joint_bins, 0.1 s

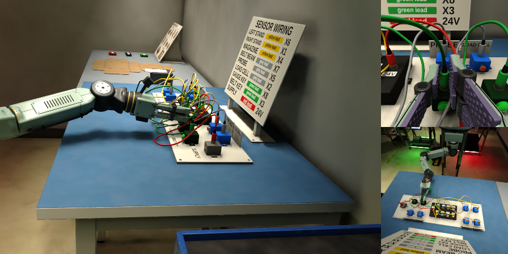R joints 74 84 -82 105 -151 36 57, 926 -190 70, 98 -1 -18, -1 -100 0, 12. Torso joints 520. Base. Camera 715 -1257 397, 21 92 -32, 98 -19 9

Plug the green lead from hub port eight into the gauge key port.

128 128 128 128 128 128 128 0 128 128 128 128
